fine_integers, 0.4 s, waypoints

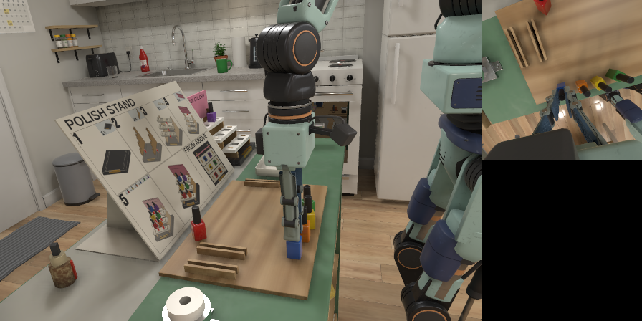R 357 422 70, 0 0 -100, -4 -100 0, 14. Base. Camera 271 905 376, 31 -88 -35, -95 -30 -8
35732,42185,6951,31391,-675,8,1401,0,0,0

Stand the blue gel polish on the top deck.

37713,39585,14977,31401,-678,17,807,-5,5,2
